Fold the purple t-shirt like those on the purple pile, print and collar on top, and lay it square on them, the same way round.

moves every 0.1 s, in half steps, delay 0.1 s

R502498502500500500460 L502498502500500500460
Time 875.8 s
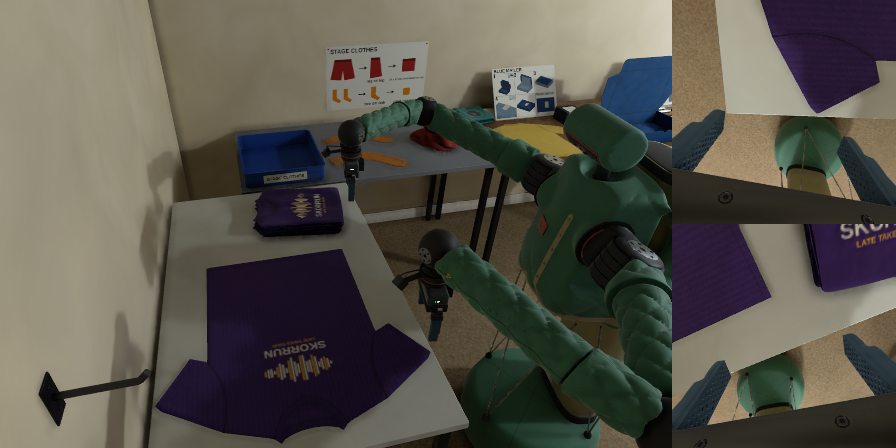C535 R510704597500600500495500600110e589667694 L554704445500600500495500600110e635668350

R500498500500502500460 L500498500500502500460
R498500500500504500460 L498500498500502500460
R494504496500506500465 L492502496500506500469
R490506494500510500500 L486506496500510500500
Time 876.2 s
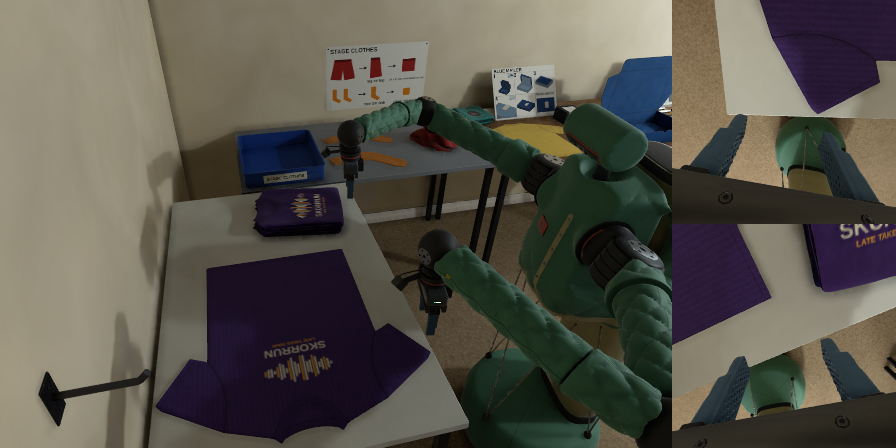C535 R510705597500600500497500600070e589667694 L553705444500600500496500600070e635668350

R484510492500514500500 L480508493500514500500
R478514489500516500500 L476512489500516500500
R476520487500520502500 L472516487500520502500
R472522485500524502500 L468520487500522502500
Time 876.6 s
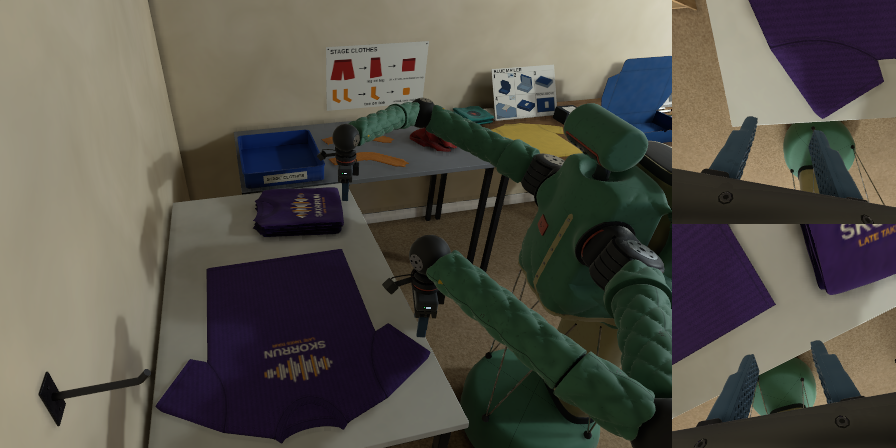C535 R506708594500600500507500600052e586668691 L548708442501600500507500600051e634669350

R470524485500528500500 L464522485500526500500
R469526483500528500500 L462524485498528500500
R469530483500530502500 L460528485500530500500
R469534483500532502500 L460532485500532502500e474510511
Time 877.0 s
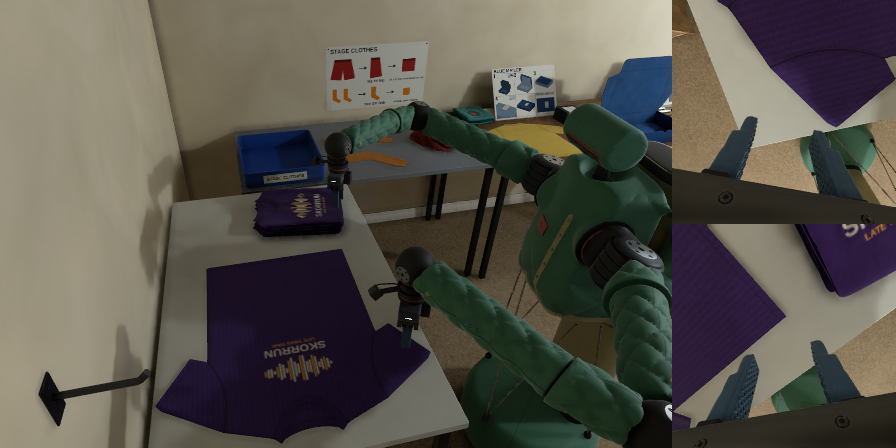C535 R499714591500600500527499596052e582669687 L540713439501600500526500597051e631671351

R467538483500534500500 L461534483500534502500e476506511
R469538483498536500500e469510465 L463536483500534502500
R468542485498536502500e471512467 L462540485500536500500
R470540485500538502500e471516467 L464540485500536500500
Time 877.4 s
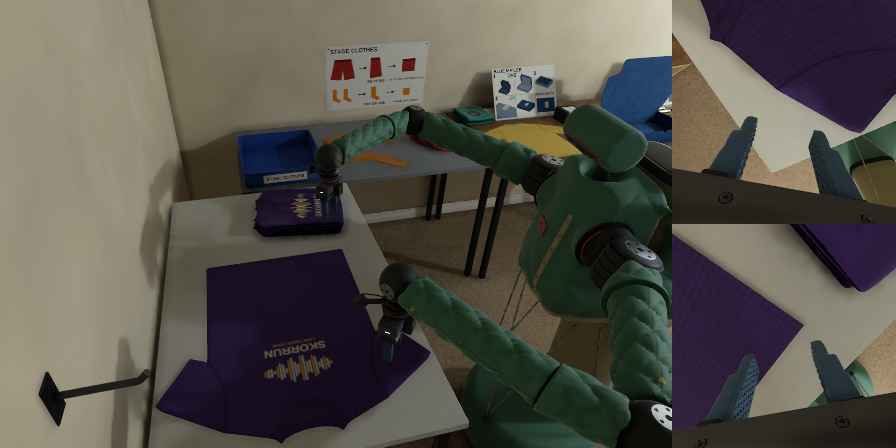C535 R492722587501600500551500586052e577672682 L532721435500600500549500587051e628673352

R472544487500538500500 L466542487498536502500
R476546487500538500500 L468546487498538502500
R478546489500536502500 L472546489500536500500
R480546491500534502500 L476544491500534500500
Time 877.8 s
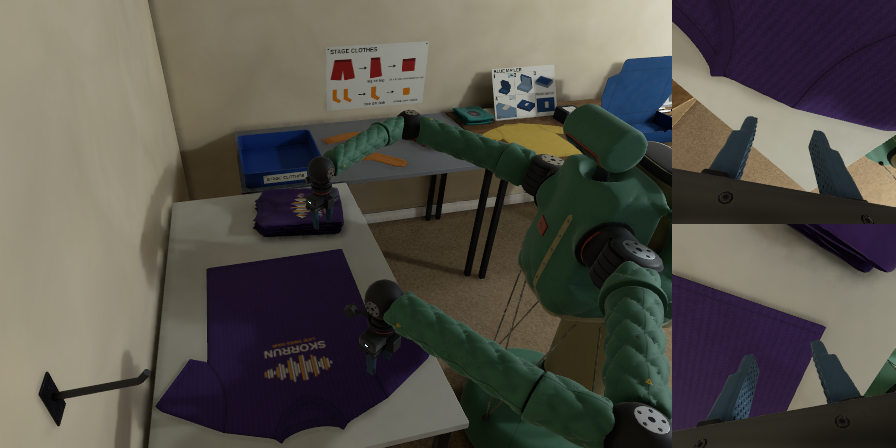C535 R486732584500600500572499570052e573675677 L524731432500600500571500571051e625676354

R482546491500532500500 L478544491500532502500
R484546492500530500500 L478546491500532502500
R486546494500528502500 L482546493500530500500
R488548496500526502500 L484546494500528500500e474516513
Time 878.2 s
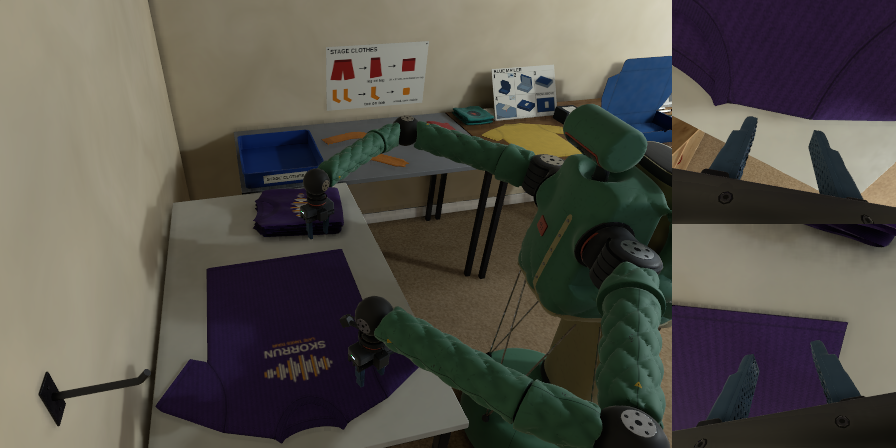C535 R482742581500600501586499551052e569679674 L519741430500600500585500552051e622680354

R490542496498524500500 L486542496500524502500e476512513
R492538496498522500500 L488540498500524502500e482512509
R494540498500522500500 L492540498498522500500
R494530498500518502500 L492532498500518500500
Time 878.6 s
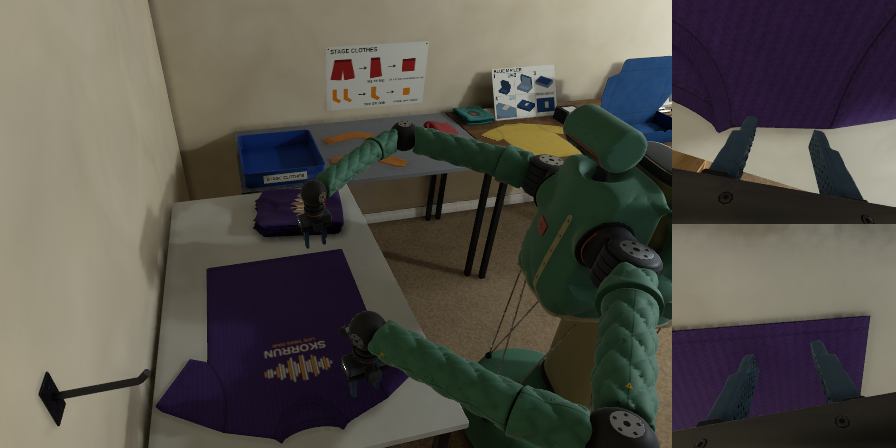C535 R480751580501600500593499538052e568683671 L517750428500600500592500538051e620682356

R498526498500516502500 L496528498500516502500
R500522500500512500500 L498522498500514502500
R500514500500508500500 L498514500500510500500
R500510502500506500500 L498508502500506500500
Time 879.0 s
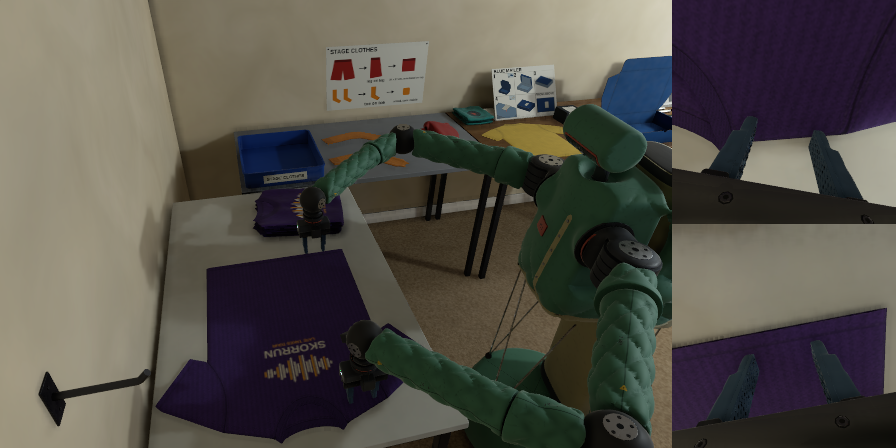C535 R478757580500600500596500526052e567686670 L515757428500600500596500526051e619685356

R500504502 L500504502
hold
R502498500
hold
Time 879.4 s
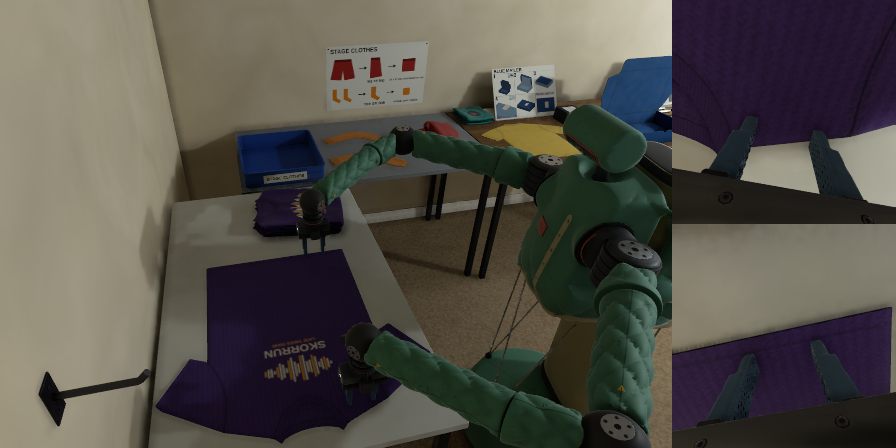C535 R478759580500600500597500524052e567687670 L515759428500600500597500524051e619686356

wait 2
R502496502 L502494502
R504494504 L504492504
hold
L502494502
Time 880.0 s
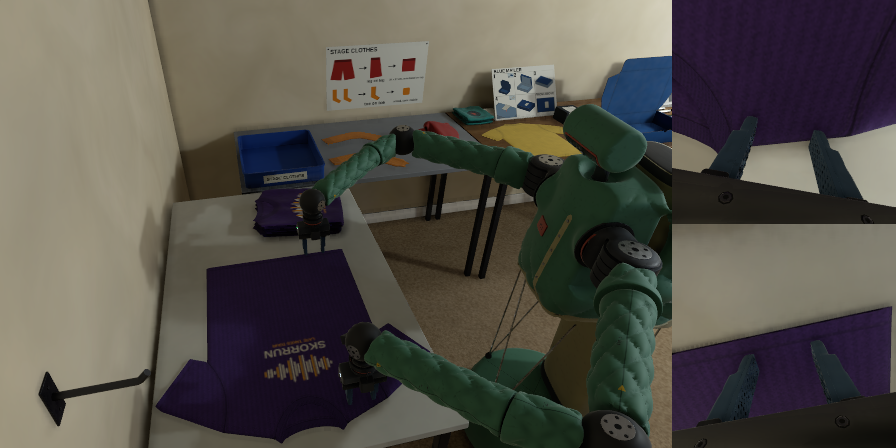C535 R478759580500600500597500524052e567687670 L515759428500600500597500524051e619685356

hold
hold
R498504504 L502502502
R498508506e490506486 L502508500
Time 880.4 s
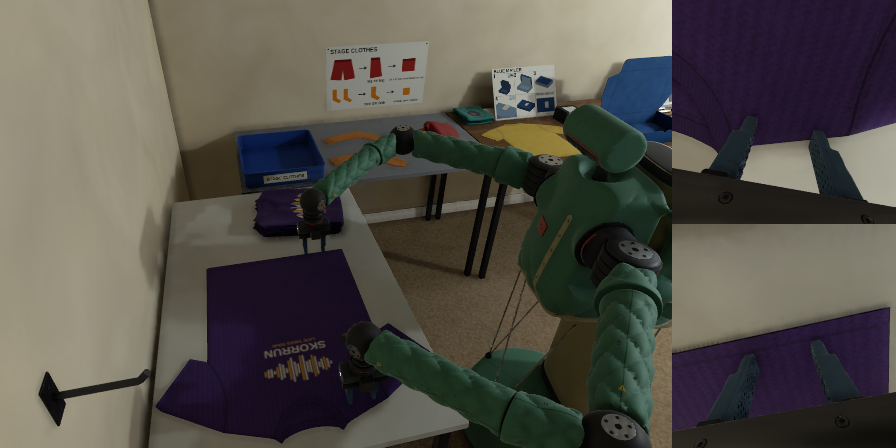C535 R478758580500600500597500524052e567687670 L515758428500600500597500524051e619685356

R498512506 L502512500
R500512504 L502512500
R502514502 L504512502
R502510500 L502510502
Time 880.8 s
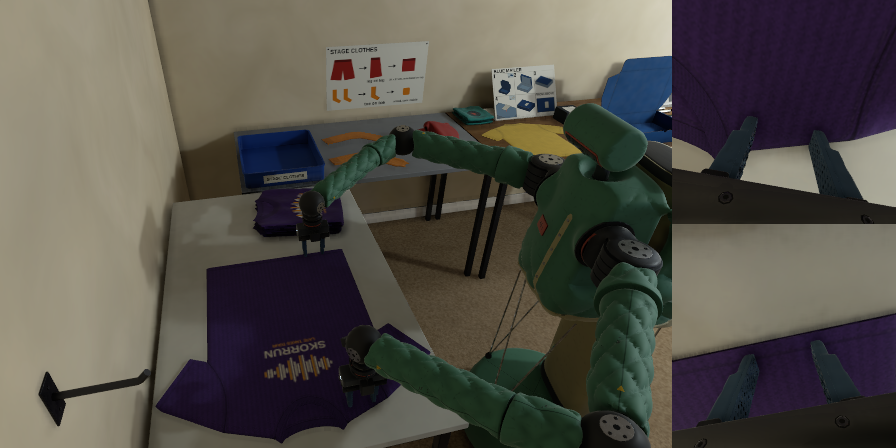C535 R478762581500600500597500524052e567687670 L515761428500600500597500524051e619686356

R502506500 L502506502
R502502502 L502502502
R502500502
hold
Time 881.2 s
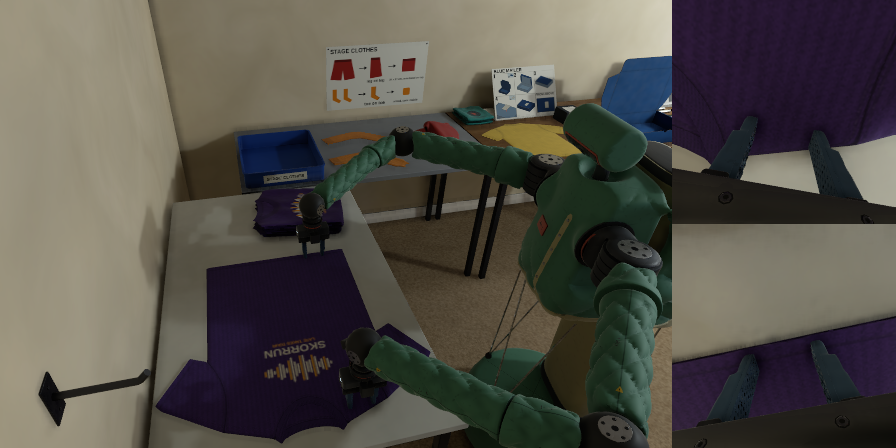C535 R478763580500600500597500524052e566688670 L515763428500600500597500524051e618687356

hold
R502500502 L502500502
R502504502 L502502502
hold
hold
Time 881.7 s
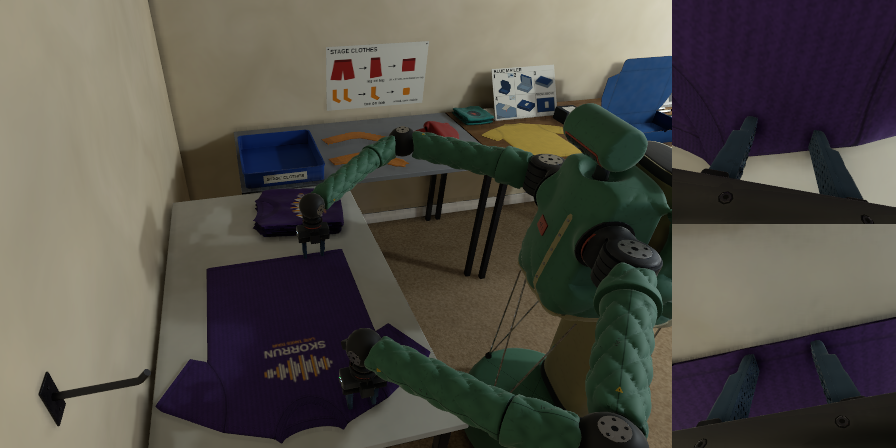C535 R478763581500600500597500524052e566688670 L515764428500600500597500524051e618687356

R502502502500502500497 L502500502500500500497
R502502502500502500496 L502500502500500500496
L502500500500500500508
R502502502500500500497 L502500500500500500497
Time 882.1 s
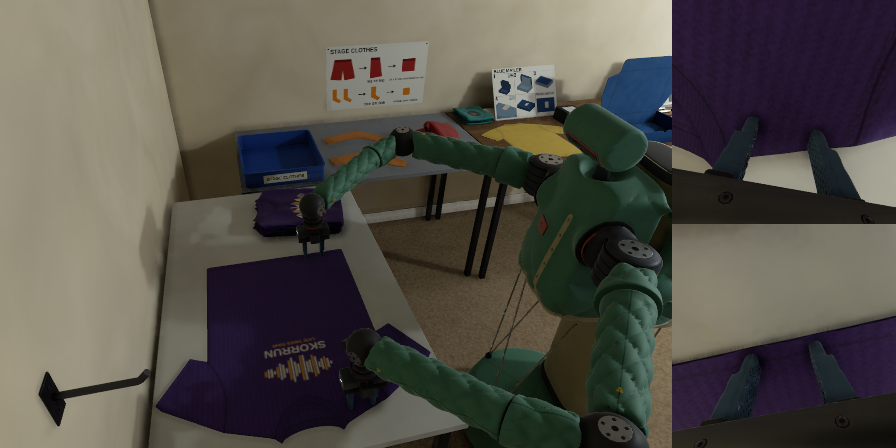C535 R478764581500600500597500523048e566689669 L515764428500600500597500524047e618687356

hold
R502502502500500500497 L502500502498500500497
hold
R502502502500500500497 L502500502500500500497
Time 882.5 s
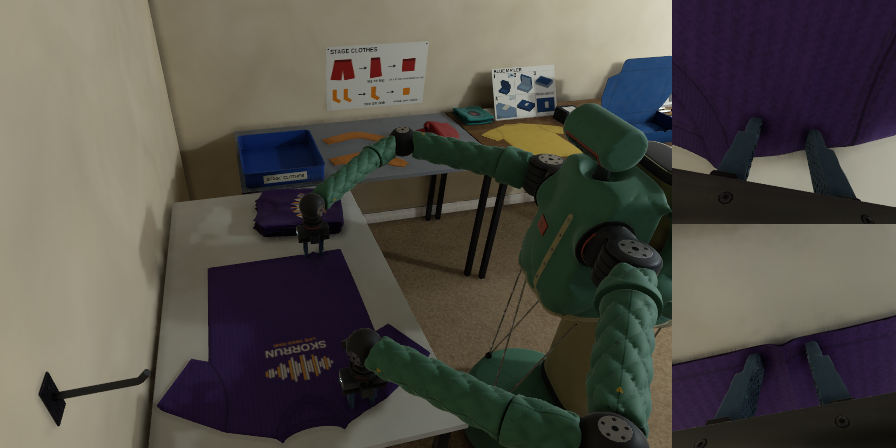C535 R478764581500600500597500523042e566689669 L515764428500600500597501524043e618687356

hold
R504502500500500500497 L502500500500500500497
hold
R502502502498500500497 L502500502500500500497
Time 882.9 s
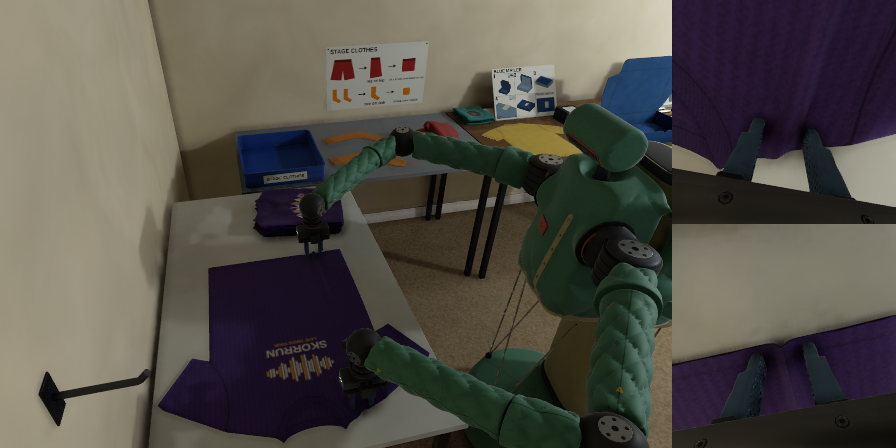C535 R478764580500600501597500523037e566689669 L515764428499600500597500524038e618687356

hold
R502502502500500500497 L502500500498500500497
hold
R502502502500500500497 L502500502500500500497
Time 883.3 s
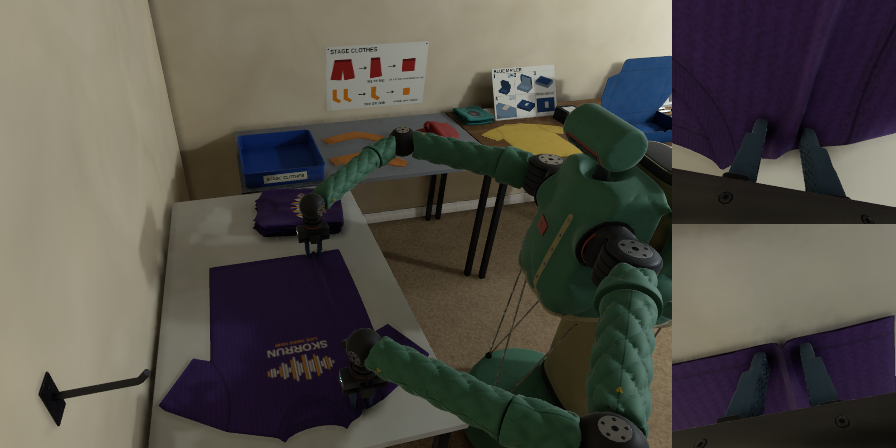C535 R478764580500600500597500523031e566689670 L515764428499600500597501524032e618687356

hold
R504502502500500500497 L502500500500500500497
hold
R502502502500500500497 L502500500500500500497
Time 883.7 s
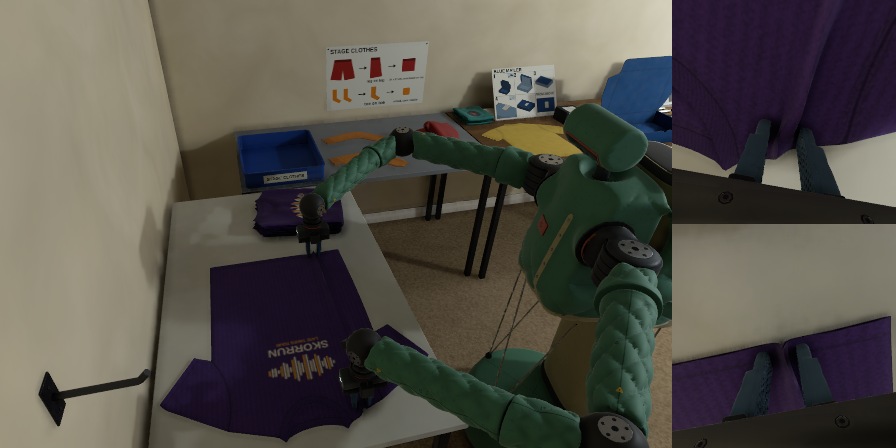C535 R478764580500600500597500523025e566689669 L515764428499600500597500524026e618687356

hold
R502502502500500500497 L502500502498500500497
hold
R502502502500500500497 L502500502500500498497
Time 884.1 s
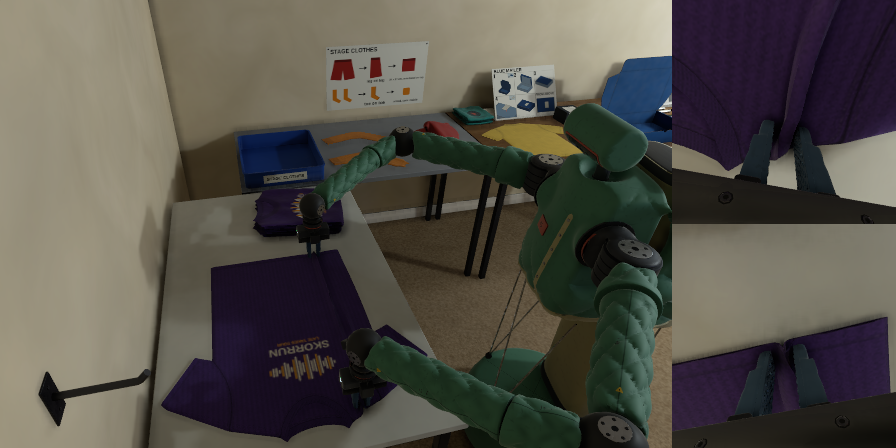C535 R478764580500600500597500523020e566689669 L515764428499600500597501524021e618687356

hold
R502502502500500500497 L502500500500500500497
hold
R504502502500500500497 L504500502500500500497
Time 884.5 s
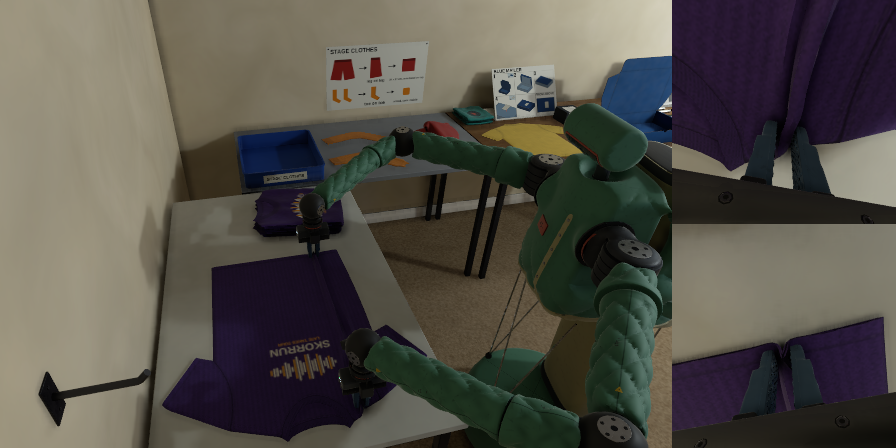C535 R478764580500600500597500523015e566689669 L515764428500600500597500524015e618687356

hold
R502502502498500500497 L502500502498500500497
R502502502498500500496 L502500500498500500495
R502502502500500500497
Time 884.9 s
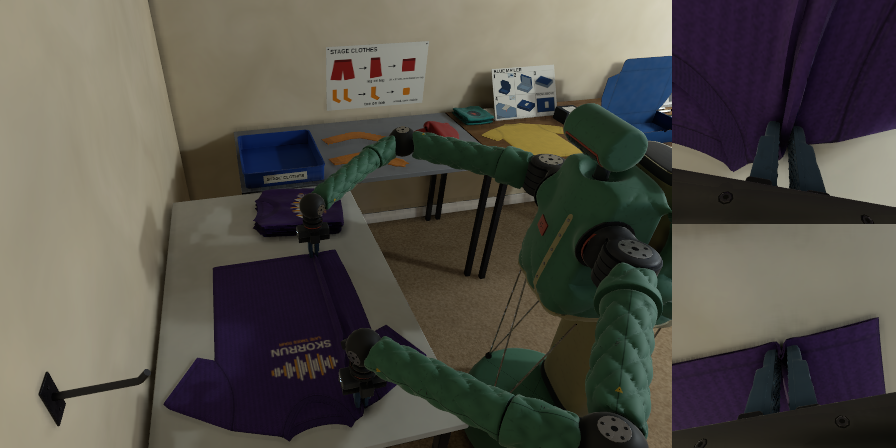C535 R478763580500600500597500523007e566689670 L515764428500600500597500524007e618687356

L502500500500500500497
R502502502500500500497
hold
hold
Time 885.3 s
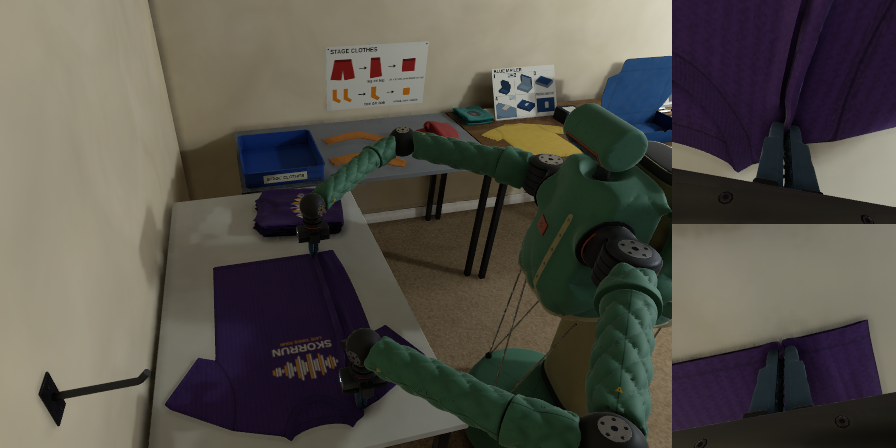C535 R478764580500600500597500523004e566689670 L515764428500600500597500524004e618687356

L502500502500500500497
hold
R502498502 L502496500
R500494502 L500492500
R500486502 L498484500
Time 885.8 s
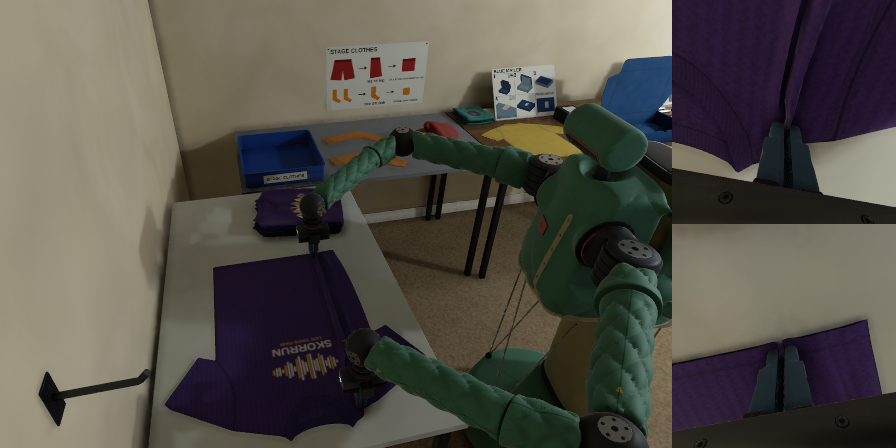C535 R478763580500600500597500523004e566689670 L515764428500600500597500524003e618687356

R498476502 L498474500
R496466502500500500500 L496466500e486486510
R494462500 L494460498
R490458500e487486480 L490456498e484496510
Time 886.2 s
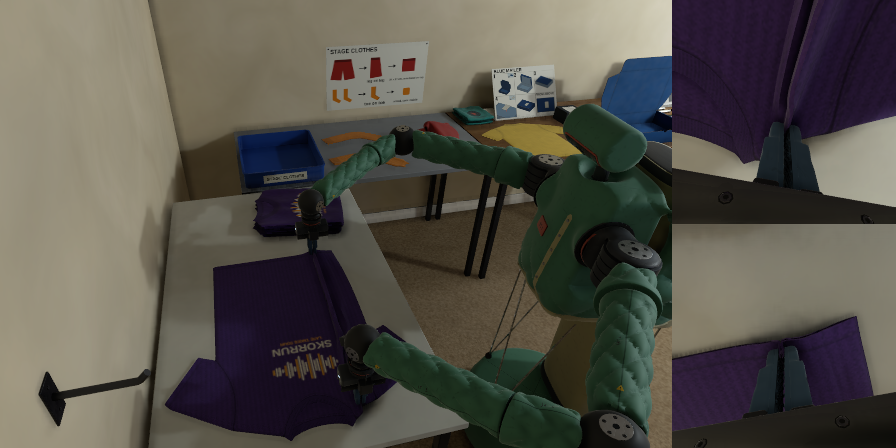C535 R476759580500600500597500523004e566687670 L514759427500600500597500524003e618686356

R486454500e489488482 L490454498e482490511
R484450500e485484476 L486452498
R482450499e483482471 L482446495
R478442497e483478469 L478442495
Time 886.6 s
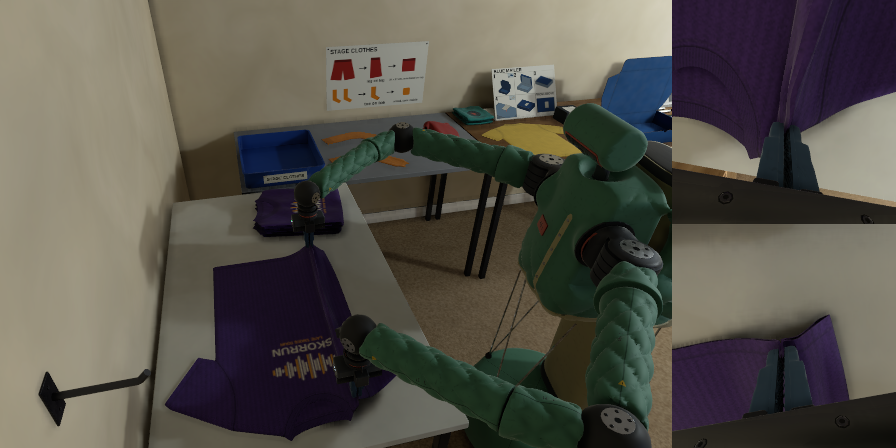C535 R473750580500600500597500523004e565683668 L511750426500600500597500523003e617682357

R478442497e481486467 L478442493
R474440497 L474438493
R470438495 L470436493
R468440495 L468438493
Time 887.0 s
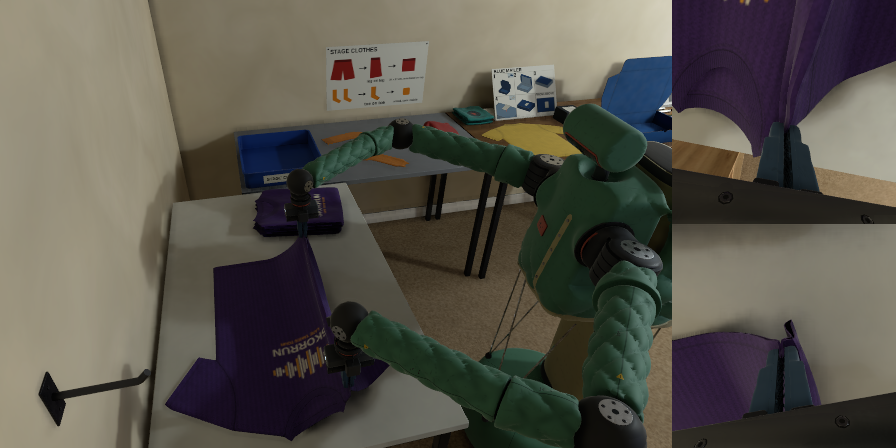C535 R468738579500600500597500523004e563678664 L505738425500600500597500524003e615679359

R468438495 L466436493
R468440495 L468438491498500500500
R468438495 L468438493e467478525
R468440495 L470440493e463474529
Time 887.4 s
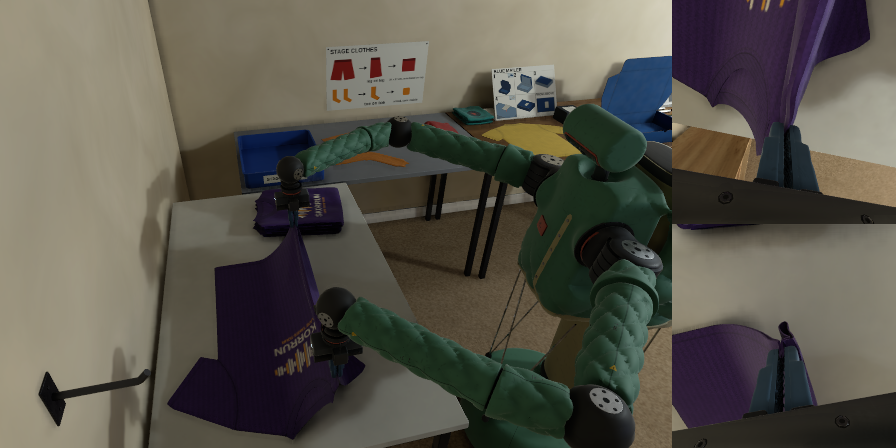C535 R461726577500600500597500523004e560673658 L498726423500600500597500524003e611675362

R468440495 L468440493
R468444495 L468444493
R470448495 L468446493
R472450495 L470448493
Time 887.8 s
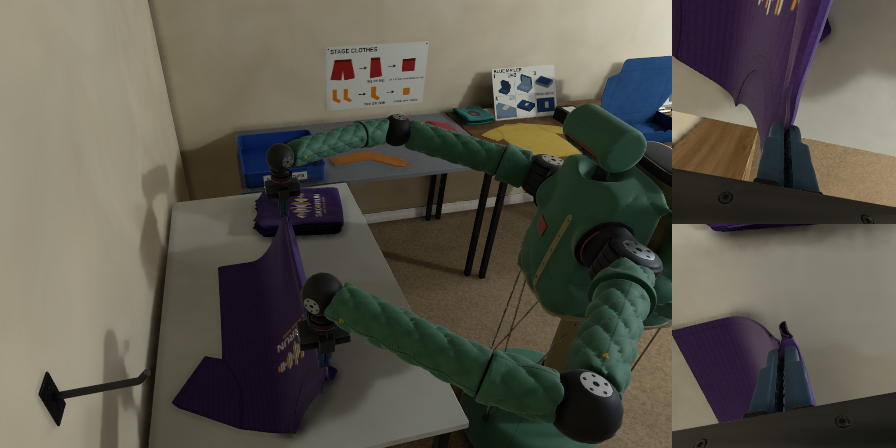C535 R453714575500600500597500523004e558668651 L491714421500600500597500523003e606670366

R472452495 L472452495
R472456495 L474454495
R476460495 L474458495
R478464495 L476462497e467486531
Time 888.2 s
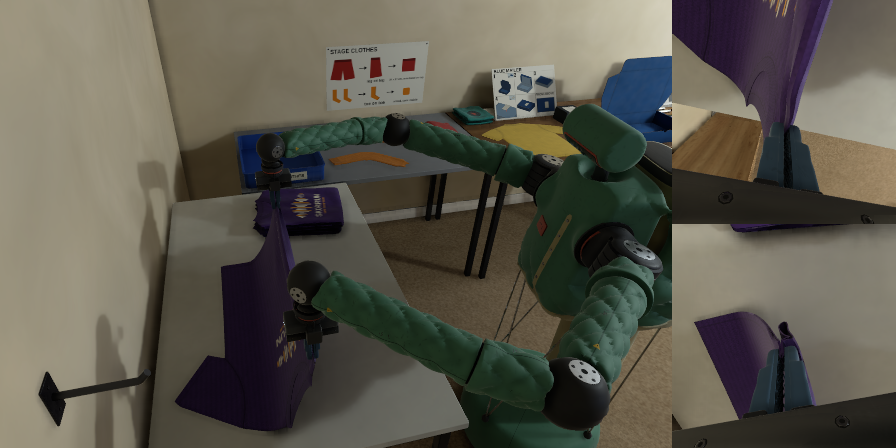C535 R448706574500600500597500523004e555664643 L485706420500600500597500524003e602666370

R482468497 L482468497e469486529
R484472500 L486470498
R490478500 L490478498
R492484502 L492482498
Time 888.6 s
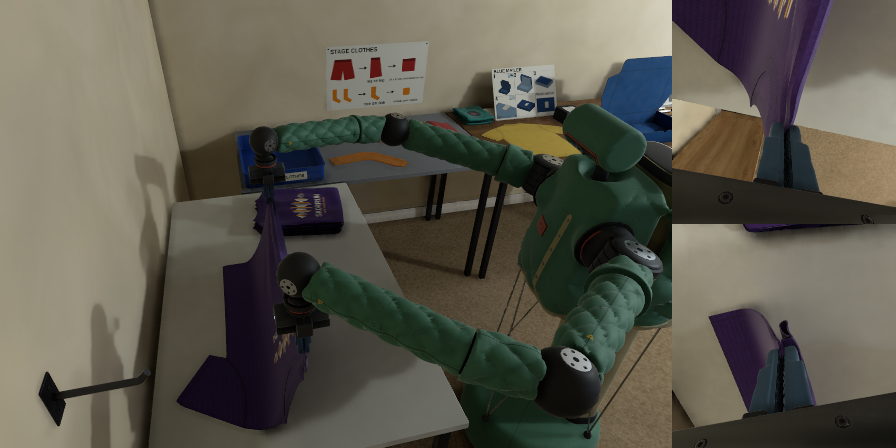C535 R443700573500600500597500523004e553661636 L480700418500600500597500523003e599663373

R496490502 L496488500
hold
hold
R504498502
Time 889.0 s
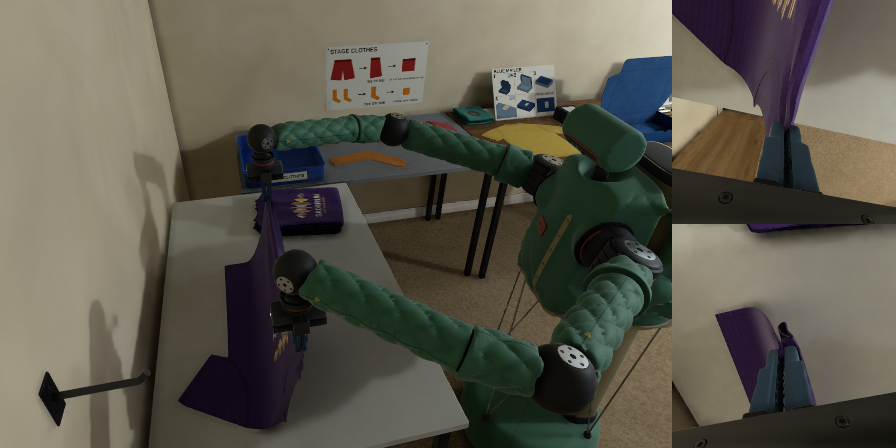C535 R442698573500600500597500523004e553660634 L479698418500600500597500523003e597662374

hold
L502496502
hold
hold
hold
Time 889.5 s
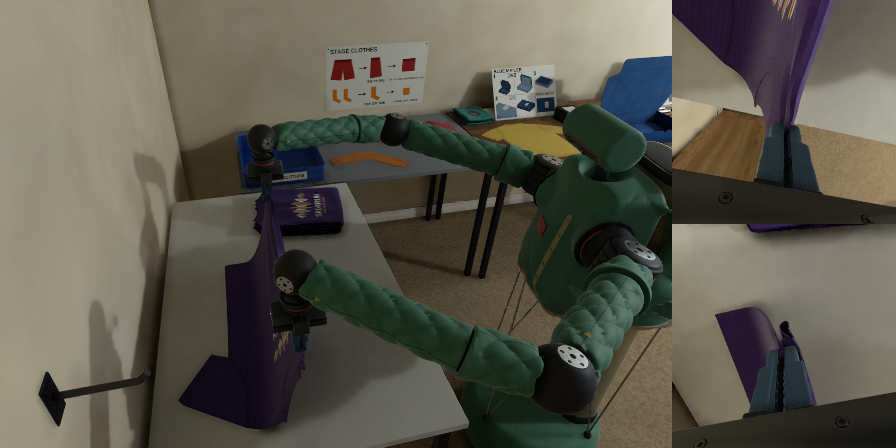C535 R442698572500600500597500523004e553660634 L479698418500600500597500523003e597662374

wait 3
L504496502
R508500504500500502500 L508498504
R512502504 L512502504500500502500
R516506506500500504500 L516504504498500504500
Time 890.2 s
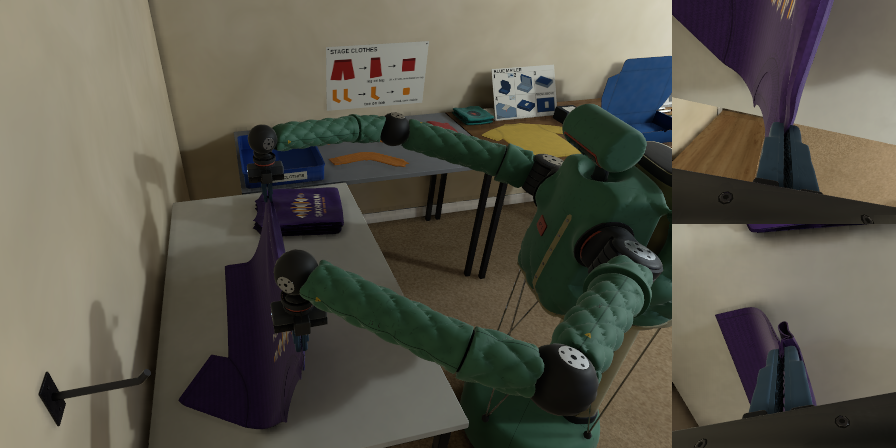C535 R442699573499600500597501523004e553660635 L479699418500600500597500523003e598662374

R520508507500500504500 L518506505498500506500
R522512509498500506500 L522510507498500506500
R524512507498500506500 L524512509498500506500
R526514509498500508500 L528516507498500506500
